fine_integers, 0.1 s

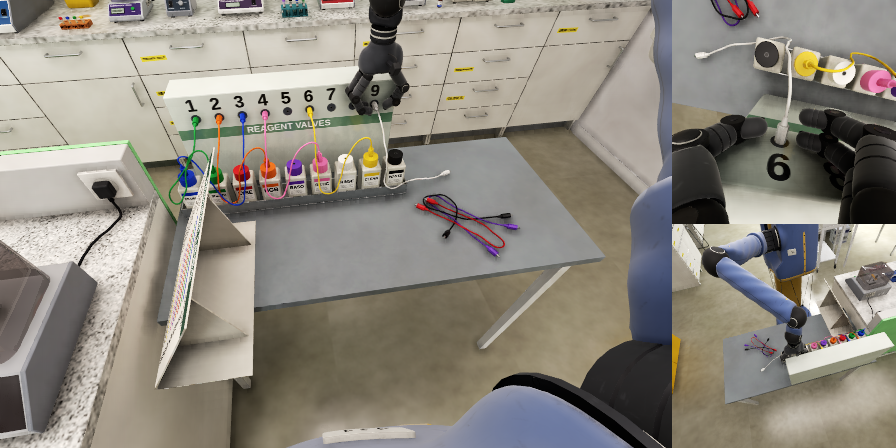R 883 -332 1031, 0 0 -100, -6 100 0, 35, tips 0 -31 159, 15 26 160, -15 26 160. Base. Camera 132 -26 1506, 62 -16 -77, -25 -97 0
88270,-33205,103127,-883,31361,-40,3497,0,-3138,15923,1517,2623,15977,-1517,2595,16008,0,0,0

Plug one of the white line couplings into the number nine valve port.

88104,-33237,103052,-906,31379,-33,3237,0,-2838,15923,1517,2671,16003,-1517,2571,16006,2,0,2
